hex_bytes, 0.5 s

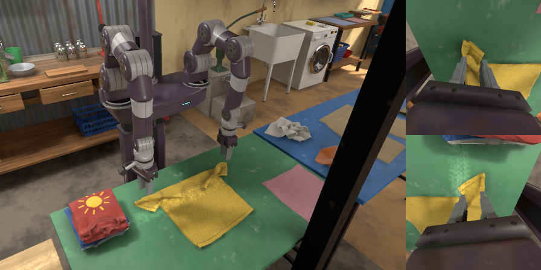R -176 812 841, 0 100 0, -76 0 65, 32. L 155 810 1084, 1 100 -1, 41 -1 -91, 32. Base. Camera 1709, 3 55 84, 100 -6 0

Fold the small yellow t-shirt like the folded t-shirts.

6354936967FD7FF9B6A9262EB666967EA801645A89800800800
